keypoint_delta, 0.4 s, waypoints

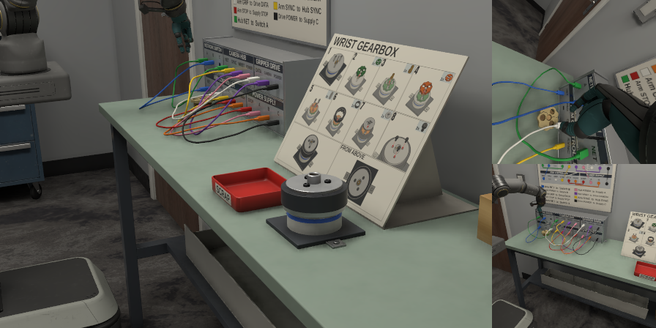R -187 246 1953, 10 99 -13, 32 9 94, 14, tips 13 21 104, 13 57 105, 5 37 62. Base. Camera 1224, -1 30 96, 100 4 0

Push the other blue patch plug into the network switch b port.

R522503473440498511458502490t500500501i500501500m500500500
